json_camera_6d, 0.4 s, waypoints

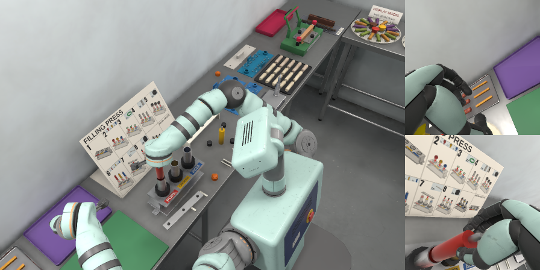R -153 94 1138, 0 65 76, -16 -75 65, 20, tips 12 24 104, 20 56 105, 5 56 105. L -358 271 895, 0 67 75, 94 26 -24, 21, tips 14 -16 90, 14 -62 92, 5 -37 63. Base. Camera 1181, 0 -67 -75
{"right": {"position": [-0.153, 0.094, 1.138], "rotation": [-0.988, 0.115, -0.105, -0.156, -0.748, 0.645], "gripper": 0.020, "thumb": [0.012, 0.024, 0.104], "index": [0.020, 0.056, 0.105], "middle": [0.005, 0.056, 0.105]}, "left": {"position": [-0.358, 0.271, 0.895], "rotation": [0.354, -0.698, 0.622, 0.935, 0.264, -0.236], "gripper": 0.021, "thumb": [0.014, -0.016, 0.090], "index": [0.014, -0.062, 0.092], "middle": [0.005, -0.037, 0.063]}, "base": [0.000, 0.000, 0.000]}

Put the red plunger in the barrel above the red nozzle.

{"right": {"position": [-0.153, 0.111, 1.157], "rotation": [-0.988, 0.117, -0.103, -0.156, -0.751, 0.642], "gripper": 0.005, "thumb": [0.013, 0.038, 0.099], "index": [0.019, 0.049, 0.103], "middle": [0.005, 0.049, 0.102]}, "left": {"position": [-0.358, 0.271, 0.895], "rotation": [0.354, -0.697, 0.623, 0.935, 0.264, -0.236], "gripper": 0.021, "thumb": [0.014, -0.016, 0.091], "index": [0.014, -0.062, 0.092], "middle": [0.005, -0.037, 0.063]}, "base": [0.000, 0.000, 0.000]}
